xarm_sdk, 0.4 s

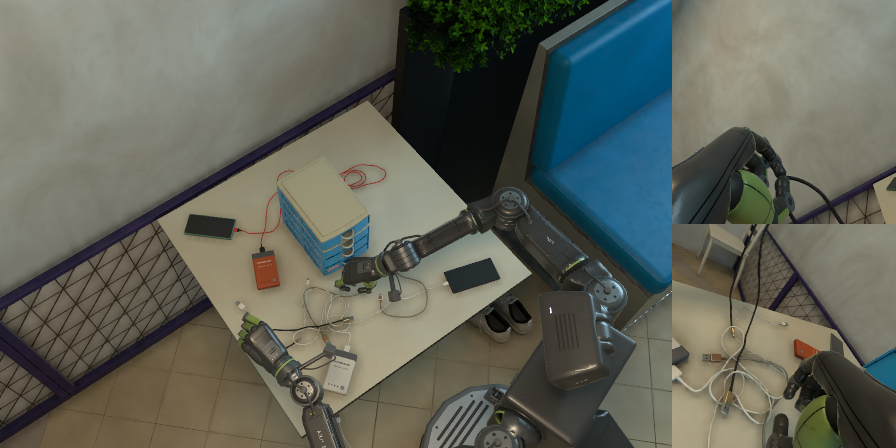R 575 35 90, 9 9 -99, 82 56 12, 8, tips 18 30 106, 18 63 108, 6 43 74, -10 41 66, -21 39 59. L 657 330 286, 81 -9 -58, -57 8 -82, 0, tips 18 -45 106, 18 -59 108, 7 -45 63, -10 -43 56, -22 -42 51. Base. Camera 83 658 1812, 33 -38 -86, -78 -63 -2
right.set_servo_cartesian([574.9, 34.8, 90.3, 172.8, -1.4, 124.8])
right.set_gripper_position(73)
right.move_thumb(17.8, 29.9, 106.0)
right.move_index(17.8, 63.3, 107.7)
right.move_middle(6.4, 43.1, 74.1)
right.move_ring(-9.6, 40.6, 65.6)
right.move_little(-21.5, 39.4, 59.3)
left.set_servo_cartesian([657.2, 329.8, 286.4, -125.3, 0.7, -96.6])
left.set_gripper_position(0)
left.move_thumb(18.2, -45.2, 105.9)
left.move_index(18.3, -58.9, 107.8)
left.move_middle(6.5, -44.8, 62.8)
left.move_ring(-9.9, -42.8, 55.8)
left.move_little(-21.8, -41.6, 50.7)
base.move(0.0, 0.0, 0.0)

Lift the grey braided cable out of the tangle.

right.set_servo_cartesian([600.0, 72.7, 65.5, 177.7, -14.3, 116.4])
right.set_gripper_position(70)
right.move_thumb(17.8, 30.6, 106.1)
right.move_index(17.8, 63.0, 107.9)
right.move_middle(6.4, 43.2, 74.6)
right.move_ring(-9.6, 40.6, 65.7)
right.move_little(-21.1, 39.5, 59.5)
left.set_servo_cartesian([657.8, 330.4, 285.8, -125.4, 0.7, -96.7])
left.move_thumb(19.2, -55.0, 99.7)
left.move_index(20.2, -48.9, 102.5)
left.move_middle(6.6, -44.6, 63.0)
left.move_ring(-10.0, -43.0, 55.8)
left.move_little(-21.4, -41.6, 50.6)
base.move(-0.1, 0.2, 0.0)
